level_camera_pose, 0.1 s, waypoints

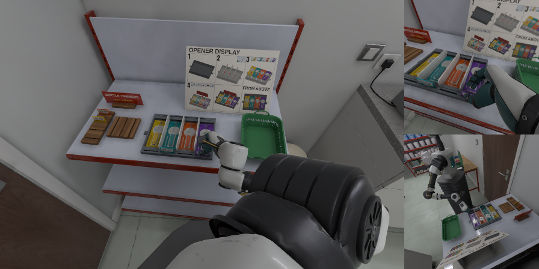R -2 630 434, -50 85 12, 16 -4 99, 18, tips 15 30 124, 24 63 126, 6 63 125, -10 40 66, -22 39 59. Base. Head -46 51. Camera 1543, 0 78 63, 100 0 0
R499657358450585512516496599018t500500500i500500500m500500500r500500500l500500500 B500500500 E500500

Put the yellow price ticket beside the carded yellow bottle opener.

R477651367443580517519492598019i500501500 E502499
